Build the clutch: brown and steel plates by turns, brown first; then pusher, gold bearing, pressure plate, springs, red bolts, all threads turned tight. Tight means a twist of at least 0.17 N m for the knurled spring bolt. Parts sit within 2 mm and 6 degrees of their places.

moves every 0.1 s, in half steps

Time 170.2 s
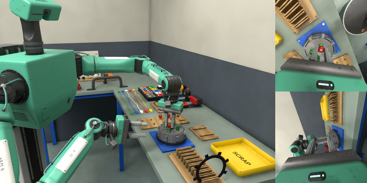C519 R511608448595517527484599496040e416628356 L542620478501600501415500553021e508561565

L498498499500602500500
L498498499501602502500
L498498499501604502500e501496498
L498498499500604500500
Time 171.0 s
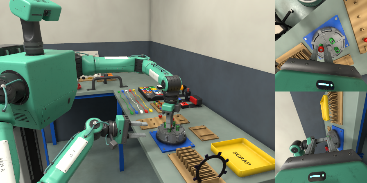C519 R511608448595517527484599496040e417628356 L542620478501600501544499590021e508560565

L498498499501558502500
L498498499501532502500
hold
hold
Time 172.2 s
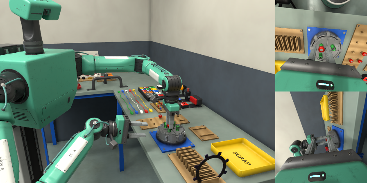C519 R511608448595517527484599496040e416628356 L542620478500600501481499598031e508561564

L496500501499396498500
L498498501500398500500
L498498501500396500500e502502493
L498498501500396500500
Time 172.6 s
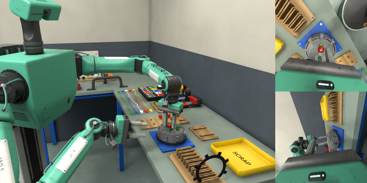C519 R511608448595517527484599496040e416628356 L542620478501600501412500547031e508561565

L498496499500398500500
L498498501500398500500e502502493
L498498501500398500500
L498498501500396500500
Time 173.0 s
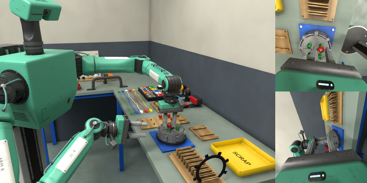C519 R511608448595517527484599496040e416628356 L542620478500600501404500471031e508562565

L498498501500398500500
L498498501500396500500e502500493
L498498501502396499500
L498498499502398499500
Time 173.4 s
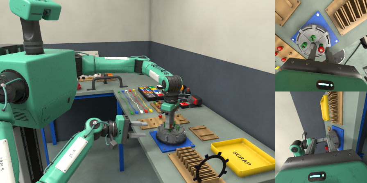C519 R511608448595517527484599496040e416628356 L542620478500600501454501411031e508562564

L498498499499398498500
L498498501499398498500e500502500
L498498501500396500500
L498498501500398500500
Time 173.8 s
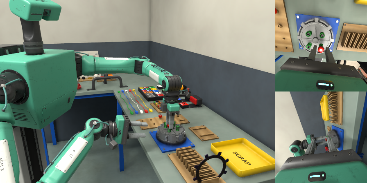C519 R511608448595517527484599496040e416628356 L542620478500600501530501405031e508563564

L498500501499398498500e500502500
L498498501499400498500
L498496499500418500500
L496498501500442500500
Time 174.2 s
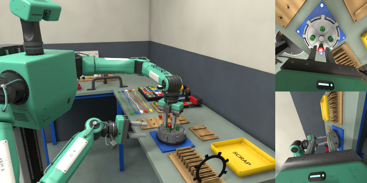C519 R511608448595517527484599496040e417629356 L542620478500600501585500448031e508564565

L498498501500470500500
L498498501500490500500
hold
hold
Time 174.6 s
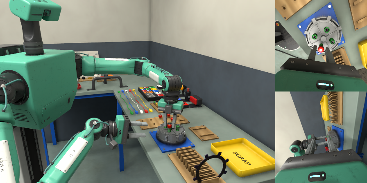C519 R511608448595517527484599496040e417629356 L542620478500600500592500460031e508565565

L498498501500500500484
hold
hold
hold
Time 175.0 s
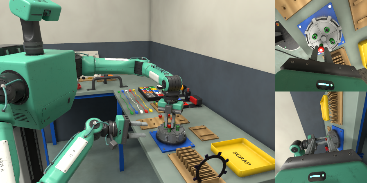C519 R511608448595517527484599496040e417629356 L542620478500600500592501460021e508565565

L498498499499504498500
L498498499499522498493
L498498499500546500504
L498498501500572500500e501492498
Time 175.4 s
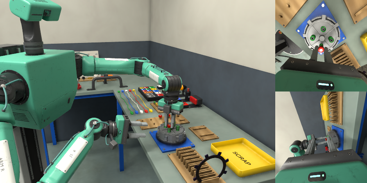C519 R511608448595517527484599496040e417629356 L542620478500600500579500439021e508565565

L498498501500594500500
L498498501500602500500
L498498499500602500500
L498498499500602500500e502496493
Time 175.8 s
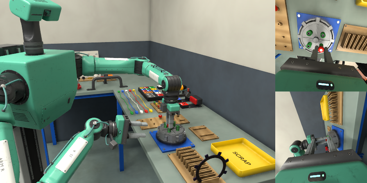C519 R511608448595517527484599496040e417629356 L542620478500600501514501401021e508564565

L498498499501604502500
L498498499501604502500
L498498499500602500500e501492498
L498498499500602500500
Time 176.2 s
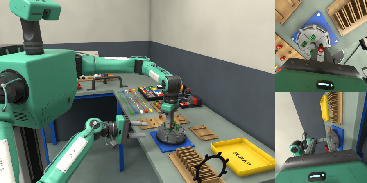C519 R511608448595517527484599496040e416628356 L542620478500600501440501420021e508562565

L498498499500604500500
L498498499500604500500
L498498499500602500500e501494498
L498498499501602502500
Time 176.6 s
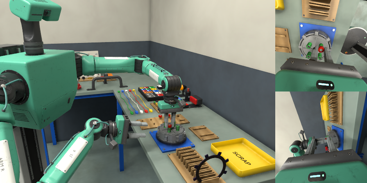C519 R511608448595517527484599496040e417629356 L542620478501600501401501486021e508561565

L498498499501602502500
L498498499500604500500
L498498499498604501500e500496500
L498498499498602501500
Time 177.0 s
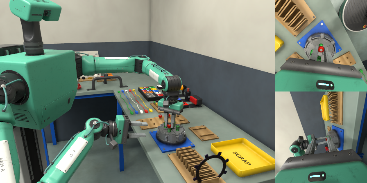C519 R511608448595517527484599496040e417629356 L542620478501600501421500561021e508561565

L498498499500604500500
L498498499500604500500
L498498499500604500500e502496493
L498498499500602500500
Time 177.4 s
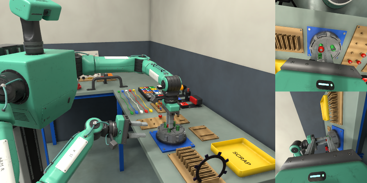C519 R511608448595517527484599496040e416628356 L542620478501600501488500599021e508560565

L498498499501602502500
L498498499501602502500e502498493
L498498499500598500500
L498498499500582500500
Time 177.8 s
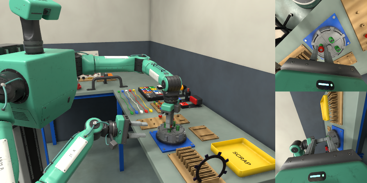C519 R511608448595517527484599496040e416628356 L542620478500600501552499585021e508560565

L498498499500558500500
L498498499500530500500
L498498499500510500500
hold
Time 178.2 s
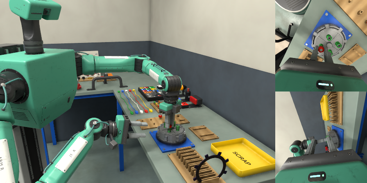C519 R511608448595517527484599496040e416628356 L542620478501600501574499567021e508560565

hold
L498498499500478500510
L498498499500452500500e500498500
L498498499500426500500
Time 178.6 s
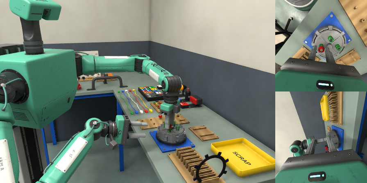C519 R511608448595517527484599496040e416628356 L542620478500600501555499583031e508560564

L498498501500406500500
L498498501499398498500e500500500
L499498502499398498500
L498498501500398500500
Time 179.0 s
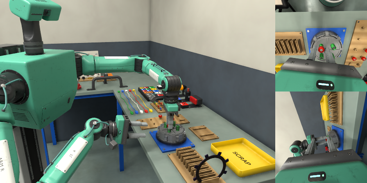C519 R511608448595517527484599496040e416628356 L542620478501600500482500598031e508560565

L498498501500396500500
L498498501500396500500e502500493
L498498501500398500500
L498498501502396499500
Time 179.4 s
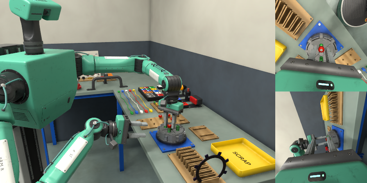C519 R511608448595517527484599496040e416628356 L542620478501600500423500564031e508561565

L498500501502398499500
L498498499499398498500e500500500
L498498499499396498500
L498496501500396500500
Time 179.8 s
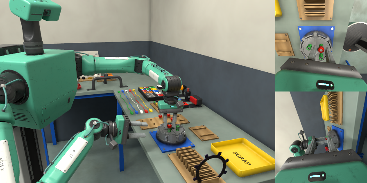C519 R511608448595517527484599496040e416628356 L542620478501600501402501480031e508562564

L498498501500398500500e501506496
L498498501500398500500
L498498501500398500500e501504496
L498498501500398500500
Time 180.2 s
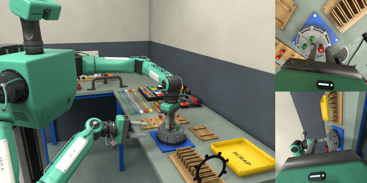C519 R511608448595517527484599496040e416628356 L542620478500600501445501417031e508563564

L496498501499398498500e501500498
L496500501499396498500
L498498501500396500500
L498496501500396500500
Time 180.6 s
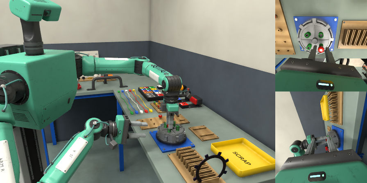C519 R511608448595517527484599496040e417629356 L542620478500600501520501402031e508563565

L498498499500398500500e501502496
L498498499500398500500
L498498501499400498500
L498500501499418498500
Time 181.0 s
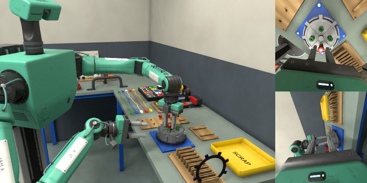C519 R511608448595517527484599496040e416628356 L542620478500600500582500443031e508564565

L498498501500442500500e502500493
L498498501500470500500
L498498499500490500500
hold
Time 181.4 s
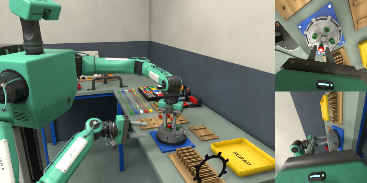C519 R511608448595517527484599496040e416628356 L542620478500600500592500460031e508564565

hold
L498498501500502500484
hold
hold
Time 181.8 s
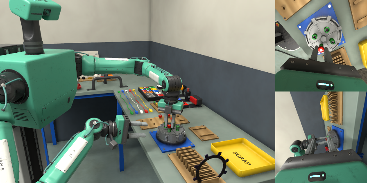C519 R511608448595517527484599496040e416628356 L542620478500600501591501460021e508564565

hold
L498498501499502498500
L498498501499522498493
L498498501500546500504
L498498501500572500500
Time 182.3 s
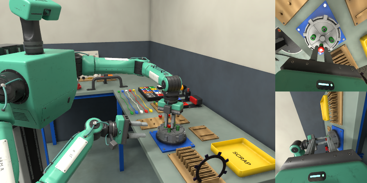C519 R511608448595517527484599496040e416628356 L542620478500600501583500444021e508565565

L498498501500592500500e501494498
L498498501500600500500
L500498500500602500500
L500498500500604500500e502498493
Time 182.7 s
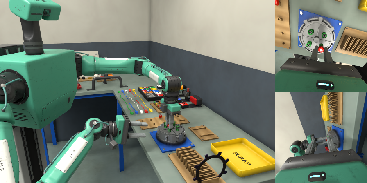C519 R511608448595517527484599496040e416628356 L542620478500600501524501403021e508564565

L500498500500604500500
L500498500500604500500
L499498498500602500500e501494498
L499498498500602500500
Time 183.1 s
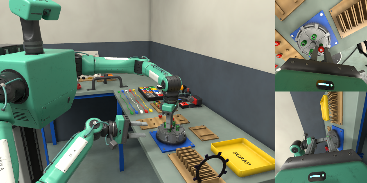C519 R511608448595517527484599496040e416628356 L542620478500600501448501415021e508563565

L499498498500604500500
L499498498500604500500e502498493
L499498498500602500500
L499498498500602500500
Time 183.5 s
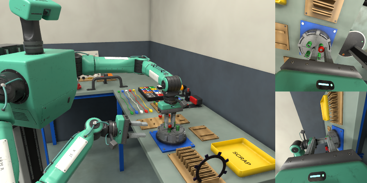C519 R511608448595517527484599496040e416628356 L542620478501600501403501477021e508562565

L498498499500604500500e501494498
L498498499500604500500
L498498499500604500500
L498498499500604500500
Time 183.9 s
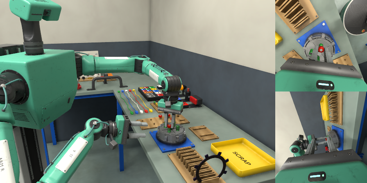C519 R511608448595517527484599496040e416628356 L542620478501600501415500552021e508561565

L498498499501604502500e502496493
L498496499501602502500
L498496499500604500500
L498496499500606500500e500496500
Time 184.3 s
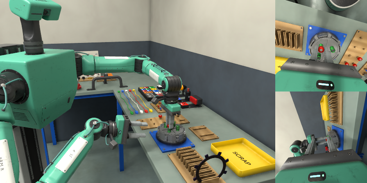C519 R511608448595517527484599496040e416628356 L542620478501600501477499597022e508561565

L498498499500604500500
L498498499500604500500
L498498499500600500500
L498498499498582501500e501494498
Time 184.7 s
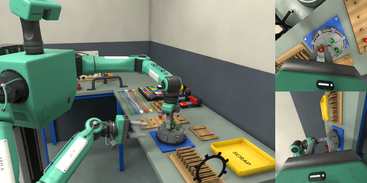C519 R511608448595517527484599496040e416628356 L542620478501600501552499586022e508561565

L498498499498560501500
L498498499500534500500
hold
hold
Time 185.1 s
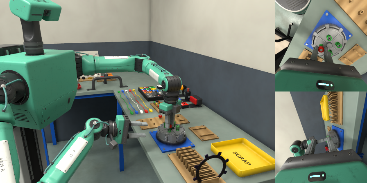C519 R511608448595517527484599496040e417629356 L542620478500600500574499568021e508559565

L498498499500500500510
hold
hold
hold
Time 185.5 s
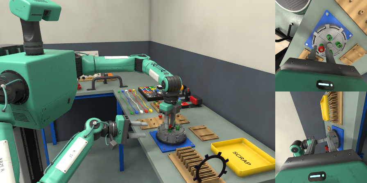C519 R511608448595517527484599496040e417629356 L542620478500600500574499568031e508559565

L498494501
L498480501
L499464502500496500505
L500454516500478500500
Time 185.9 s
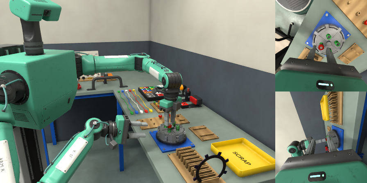C519 R511608448595517527484599496040e417629356 L542615478500600500571500570036e508558565

L505454532500456500500
L511472553500428500500
L513496569500408500500e482496547
L515508577500398500500e479502551
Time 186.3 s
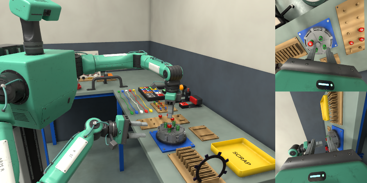C519 R511608448595517527484599496040e416628356 L545611491500600500520500598036e505555574

L515508577500398500500e476504550
L515508577500396500500e475504551
L514508575500398500500e477502544
L514514575500398500500
